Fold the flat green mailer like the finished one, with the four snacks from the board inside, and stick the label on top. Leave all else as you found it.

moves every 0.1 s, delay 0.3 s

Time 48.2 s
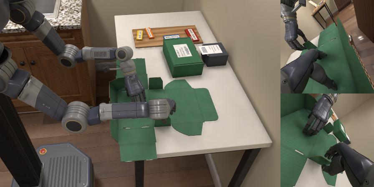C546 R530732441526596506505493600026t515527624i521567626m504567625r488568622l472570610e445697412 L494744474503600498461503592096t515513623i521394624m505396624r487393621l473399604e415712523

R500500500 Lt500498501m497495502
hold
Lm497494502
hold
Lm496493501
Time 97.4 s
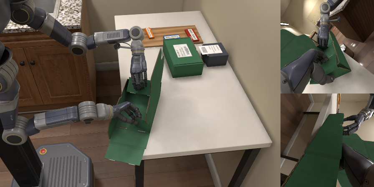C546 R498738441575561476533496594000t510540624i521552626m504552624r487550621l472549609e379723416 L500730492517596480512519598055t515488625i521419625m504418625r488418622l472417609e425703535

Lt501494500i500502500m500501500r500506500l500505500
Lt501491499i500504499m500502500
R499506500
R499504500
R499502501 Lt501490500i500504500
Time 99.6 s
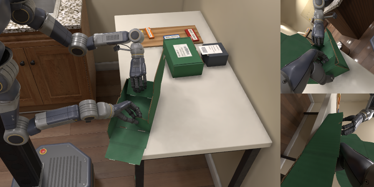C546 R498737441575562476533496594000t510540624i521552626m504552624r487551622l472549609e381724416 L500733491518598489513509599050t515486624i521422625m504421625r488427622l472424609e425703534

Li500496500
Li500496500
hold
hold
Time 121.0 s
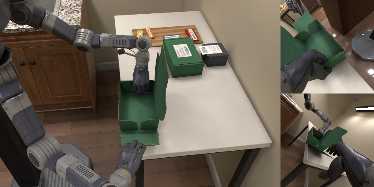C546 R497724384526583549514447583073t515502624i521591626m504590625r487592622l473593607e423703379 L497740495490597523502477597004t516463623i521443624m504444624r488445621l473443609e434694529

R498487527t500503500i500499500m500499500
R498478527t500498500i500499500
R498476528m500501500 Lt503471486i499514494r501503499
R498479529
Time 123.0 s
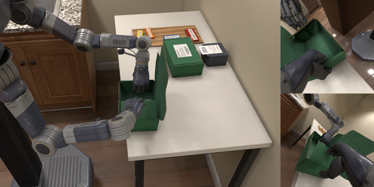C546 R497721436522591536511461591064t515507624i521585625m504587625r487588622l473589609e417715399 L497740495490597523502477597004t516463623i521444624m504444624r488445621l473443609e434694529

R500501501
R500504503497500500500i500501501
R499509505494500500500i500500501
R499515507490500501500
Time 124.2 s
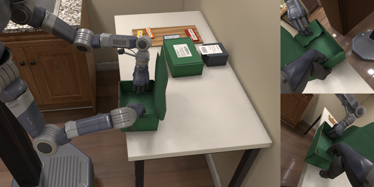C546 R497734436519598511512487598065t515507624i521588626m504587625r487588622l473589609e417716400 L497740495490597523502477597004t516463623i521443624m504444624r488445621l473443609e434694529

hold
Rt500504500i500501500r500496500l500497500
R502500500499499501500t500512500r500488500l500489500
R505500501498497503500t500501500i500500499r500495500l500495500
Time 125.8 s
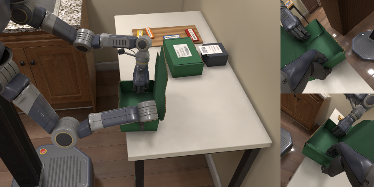C546 R504736436500600500495500600041t515523624i521579626m504579625r487581622l472577609e437703398 L497740495490597523502477597004t516463623i521443624m504444624r488445621l473443609e434694529

Rt499494501i500497500m500496500r500494500l500503500
R500499499i500497500
Rt500500501i499500500m500500501r500497500l500496500
R500500499m500501500r500495500l500496500
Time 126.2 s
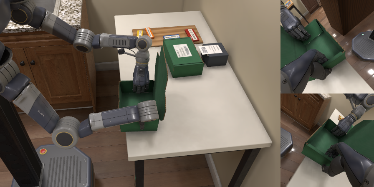C546 R504736436500600500494500600035t516526623i521576625m504576625r487580622l472573609e437702399 L497740495490597523502477597004t516463623i521443624m504444624r488445621l473443609e434694529

Rt500504500r500495500l500496500
Rt500504500r500498500l500495500
Ri501500500r500501500
Rt500503500l500495500
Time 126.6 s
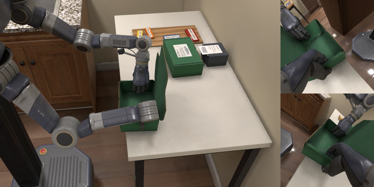C546 R505736436500600500494500600038t515524624i521577625m504578625r487575622l472572610e437702399 L497740495490597523502477597004t516463623i521443624m504444624r488445621l473443609e434694529

Rt500503500l500494500 Lt503471487m500508497
Rt500503500l500499500
Rt500503500
Rt500503500
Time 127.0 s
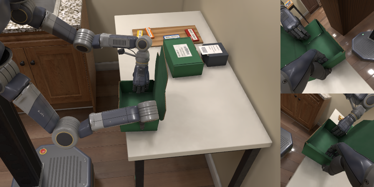C546 R505736436500600500494500600035t515528624i521578625m504578625r487575622l472567610e437702399 L497740495490597523502477597004t516463623i521443624m504444624r488445621l473443609e434694529

Rt500503500
hold
Rt500503500
Rt500505499i499496500m500498500r500498500l500507499
Rt501518494i499489499m500494499r500497499
Rt503529487i499482497m500490498r500495499
Rt504530485i500482496m500490497r500494499l500502500
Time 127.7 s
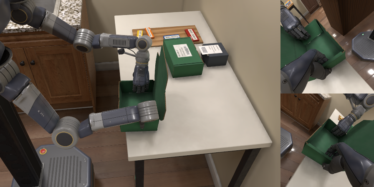C546 R505736436500600500494500600031t515532624i522578625m504578625r487576622l472567610e437702398 L497740495490597523502477597004t516462623i521443624m504444624r488445621l473443609e434694529

R499500504t504528487i500484496m500491498l500497500
Ri500484496r500497500l500497500 Lt503469485i499513495m501506497r500503499
R499500504r500497500
R499501504i499486496m500495499r500497500l500498500
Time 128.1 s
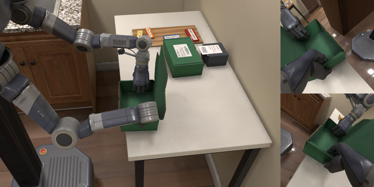C546 R505736435500600500495500600016t515540622i521571625m504572624r487571621l472574609e437702398 L497740495490597524502476597004t516463623i521444624m504444624r488445621l473443609e434694529

Rr500497499l500498500
Rr500497499
R499501505
Rt504526487i500486496m501495498l500498500
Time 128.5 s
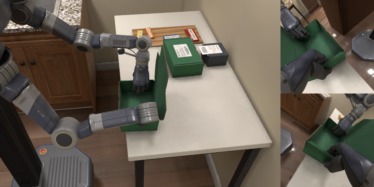C546 R505736435500600500495500600012t516541622i521568625m504569624r487569621l473571609e437702398 L497740495490597524502477597004t516463623i521443624m505444624r488445621l473443609e434694530

hold
Ri500487496
Rm500496499
Rr500498500
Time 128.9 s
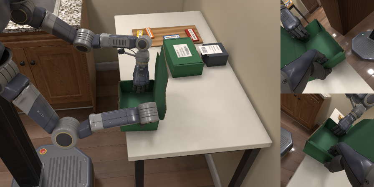C546 R505736435500600500495500600011t515542622i521567624m504568624r487568621l473569609e437702398 L497740495490597524502476597004t516463623i521444624m505444624r488445621l473443609e434694530

hold
Rt503524488
Rr501498500
hold
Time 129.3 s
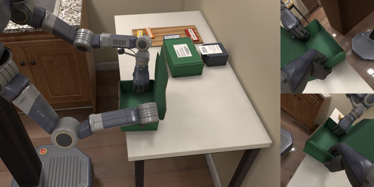C546 R505737435500600500495500600008t516543622i521565624m504566623r487567620l473568609e437702398 L497740495490597524502476597004t517463623i521444624m505444624r488445621l473443609e434694530

R500500510r500497499 L498506504
R502500517 L499503508
R505500526501498500500i499490497 L502502516500499500500
R508500534501497500500 L505502526500498500500
R509500539 L506502531
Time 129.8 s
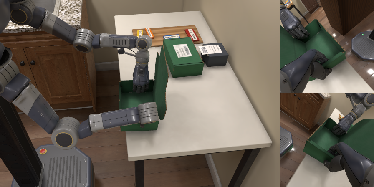C546 R505737435500600500495500600007t515543622i521565624m504566623r488566621l473568609e437702399 L497740496490597524502476597004t517463623i521444624m505444624r488445621l473443609e434694530

R509500540500498500500e515488516 L506502533500499499500e502493515
R508500540500497500500e516486517 L506502533500498499500
R509500540501497500500t504524488i500490497m500497499l500499500 L507502533500498500500
R508500535501498499500 L506502529500498500500
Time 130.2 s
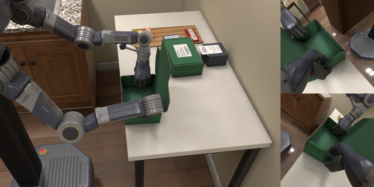C546 R509737446500600500493500600005t515544622i521563624m504565623r487565620l473568609e442699404 L499740506489596524500476597004t517463623i521444624m505444624r488445621l473443609e434693534

R506500528501498499500 L505502522
R502500519r501497500l500499500 L503502513
R500500511 L501502505500500499500
Rt504523489l500499500
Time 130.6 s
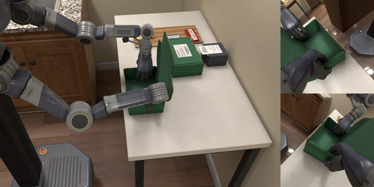C546 R513737461500600499489500599004t515545621i521563624m504565623r487565620l473567609e448693411 L502740521488596524497476597004t517463623i521444624m505444624r488445621l473443609e435689540

Rr500496499l500499500 L499502498
hold
Rm500496499
R498500505498500500500 L499502498499499500500t501484494i499507497m500503499r500502499
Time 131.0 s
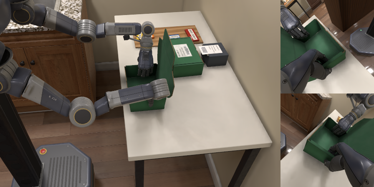C546 R514737464500600500488500599004t515545622i521564624m504565623r488565621l473566609e450691414 L503740525488596524496475597004t517463623i521444624m505444624r488445621l473443609e436688541

R498501505495500499500 L499501499498498499500t500501500i500501500m500501500r500501500
R498502506491500499500 L499500500497497499500t500501500i500498500m500498500r500498500l500498500
R497503507486500499500 L499499501496496498500t500502500i500497500m500497500r500497500l500497500
R497506506485500499500 L499498501496496498500t500502499i500495500m500495500r500495500l500495500
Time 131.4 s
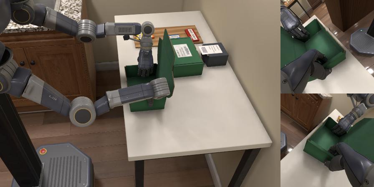C546 R514737465500600497488503599004t516545622i521563624m504564623r488564621l473566609e450691414 L503740525488597523495476597005t517464624i521444624m505444624r488445621l473443609e436688541

R497510504489500499500m500497499 L499498501497497499500t500505500i500493501m500494501r500491500l500492500
R498512502494500499500 L500496501497498498500t499506500m500494501r500491500l500492500
R498512501t504527485i499490497r500498500 L500493501496499497500i500496501
L501485501494500497500t499502500m499497500
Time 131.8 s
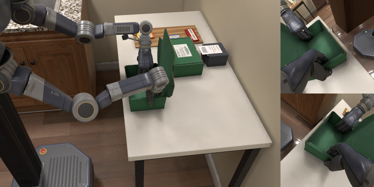C546 R515737465503598479489521597004t516544623i521563624m504564623r488563620l473566609e452688417 L502739525489598517489481598014t516468624i521440624m505440624r488441621l473439609e433690543

L502474502492500495500
L501464499490497493500i500499500
L497458493488491492500
L494464485488484489500
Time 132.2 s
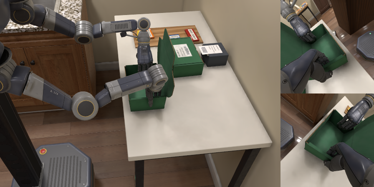C546 R515737466504597477489523597004t516544622i521563623m504564622r488563621l473566609e452688418 L503734525493599510487489599024t515473624i521435625m504434625r488433621l473432609e432692544

L492480476488476487500
L490491469487471486500
L489494467486469485500
L489493466486469484500
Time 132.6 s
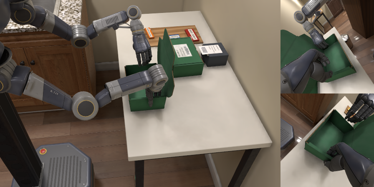C546 R515737466504597477489523597004t516544622i521563623m504564622r488563621l473566609e452688418 L502718519509599493470509595024t515473624i521434625m504434625r488433621l473432609e426698545

L490493466486469484500
L490494468487470485500
L491494473489474487500
L493495476490478489500
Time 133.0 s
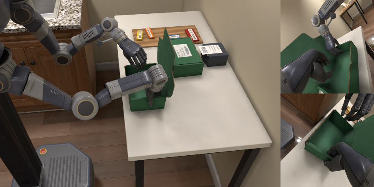C546 R514737466504597477489523597004t516544622i520563623m504564622r488563621l473566609e452688418 L498715504538591484436538567024t515473624i521434625m504434625r488433621l473432609e403717534

L495496478491480490500
L496497480493483491500
L496498482494485492500
L497499483494486493500
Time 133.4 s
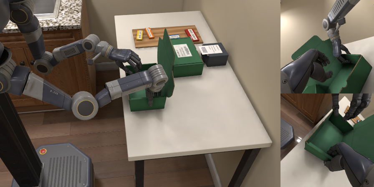C546 R514737466504597477489523597004t516544622i520563623m504564622r488563621l473566609e452688418 L495712493559580489426559531024t515473624i521434625m504434625r488433621l473432609e382724524

L498500480494487493500
L502503474495490495500
L505506469497494496500
L507509470499497498500
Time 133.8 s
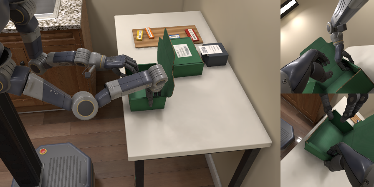C546 R514737466504597477489523597004t516544622i520563623m504564622r488563621l473566609e452688418 L493711484570572496429570509024t515473624i521434625m504434625r488433621l473432609e376724523

L507510472
L506508479
L504506486
L502503494
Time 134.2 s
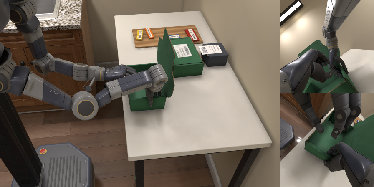C546 R514737466504597477489523597004t516544622i520563623m504564622r488563621l473566609e452688418 L496714471573568499432573501024t515473624i521434625m504434625r488433621l473432609e383723521

hold
hold
hold
hold
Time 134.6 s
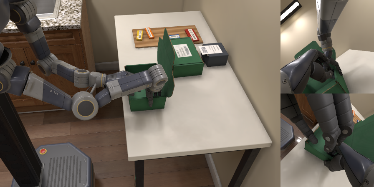C546 R514737466504597477489523597004t516544622i520563623m504564622r488563621l473566609e452688418 L497716465573568499432573501024t515473624i521434625m504434625r488433621l473432609e388723519

L501500502
L501500503
L501500503
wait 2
L500504500
Rt503521489i500493498m500499500 L500509499500500499500
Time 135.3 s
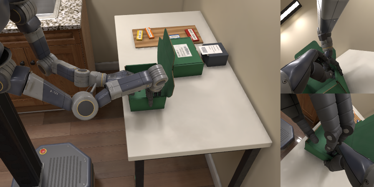C546 R514737466504597477489523597004t516544622i520563623m504564622r488563621l473566609e452688418 L497716466573568499432573501024t515473624i521434625m504434625r488433621l473432609e387723519

Rt502517492i500495499m500501501r500499500l500501500 L500513499
Rt502514494i500497499 L499516499500500499500
Rt501512495i500498500m500502501 L498515500
Rt501510496i500499500 L498514501t500501501
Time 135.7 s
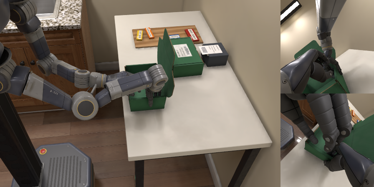C546 R514737466504597477489523597005t516544622i521563623m504564622r488563621l473566609e452688418 L497717465574568499432574501024t515473624i521434625m504434625r488433621l473432609e387723519

Rt501509497r500500501 L498514502t500505502
Rt501508498i500499500m500501501 L500513502t500510503
Rt501507498r500499500 L501511502t499515504
L501509502500499501500t498519504
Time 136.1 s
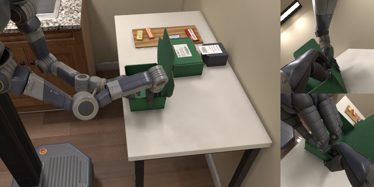C546 R515738465504597477489524597007t515543622i521564624m504566624r488564621l473567609e452688418 L497722465575567499433575501016t515465622i521434625m504434625r488433621l473432609e385723520

Ri500498500m500499500r500498499 Lt498522504
Lt498525505
Rr500499500 Lt498527505
L501510502t498529505
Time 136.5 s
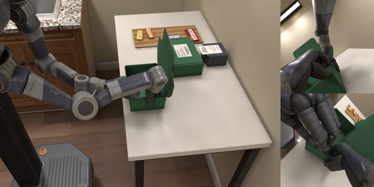C546 R514739465504597476489524596008t515543623i521564624m504567625r487564621l473567609e452688418 L496723465575566499434575500011t517460621i521434625m504434625r488433621l473432609e384723520

Lt497531504
Lt497533503
Rt501505498 L500510502t497539502i500496500m500496500r500496500l499496500
Rt500502500i500499500r500499500 L501505501t498548500i500489500m500489501r500489500l499489500
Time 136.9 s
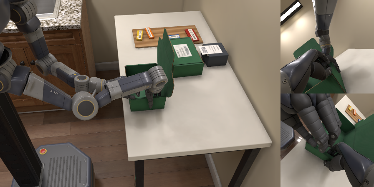C546 R514739465503597476489524596007t515543623i521564624m504566624r487564621l473567609e452688418 L496723465575566499434575500013t516462622i521434625m504434625r488433621l473432609e385723520

Rt500499500i500501500m500501500r500501500l500501500 L501496502t498551498i500490500
R498501503502499501500t500498500i500503500m500503500r500503500l500503500 L499480506m500494500
R498498504504499501500t500497500i500504500m500504500r500504500l500504500 L498469511501501504500t498539496
R498497504504500500500t500496500i500505500m500505500r500505500l500505500 L500475517503506509500t495524496
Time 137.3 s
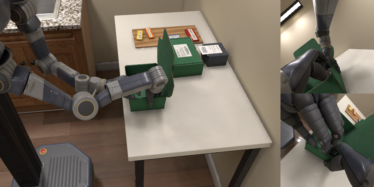C546 R514739466503597476489524596008t515542623i521564624m504566624r487564621l473567609e452688418 L497722465575566499434575500024t516468623i521429625m504429625r488429621l472427609e385723520

R498497503503500500500t500481501i500513501m500512501r500511500l500511500 L502484520504511514500t500497501
R499497503502499500500t500480501i500511501m500510501r500509500l500509500 L503490521503513516500t501477503
R499496502503499500500t500483501i500506501m500505501 L504493522504514518500t501474503
R499494501504500500500i500499500m500499500 L504496522505516521500t500480500
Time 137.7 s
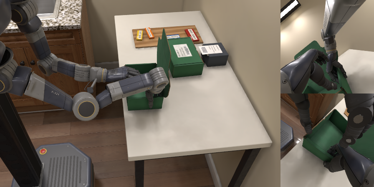C546 R514739467502598480488520597016t515539623i521569624m504570624r487568621l473571609e451689418 L498712469570572498428570504074t514512621i521423625m504423625r488422621l472421609e387723520

R499491499504500501500 L504498523505518522500t500490500e543485513
R497484498506500501500t500498500l499500500 L504500531507524520500
R495478497508501501500 L503502541509531517500
R491474496507502501500 L502501547509536512500
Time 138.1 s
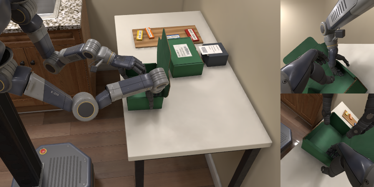C546 R514737468502599485487515598045t515519625i521578626m504578626r487577622l473580609e451689418 L499710479545589490415546524049t515488625i521423625m504423625r488422621l472421609e397721522

R487472495505502501500 L502502549509538508500
R487475491504502501500 L502503550508538507500
R489478487503501500500 L501503550508537507500
R494487486502501500500 L500508551507533505500
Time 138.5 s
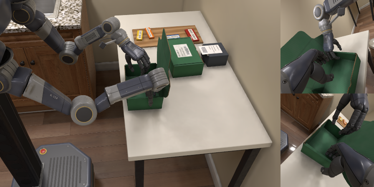C546 R513729467501600495488505599045t515517625i521577625m504577625r487577622l472579609e450691414 L500711496516598490426519565045t515483625i521423625m504423625r488422621l472421609e414712533

R498496486 L499514550506527504500
R500499490 L498518540504516503500
L497517527
L496512514
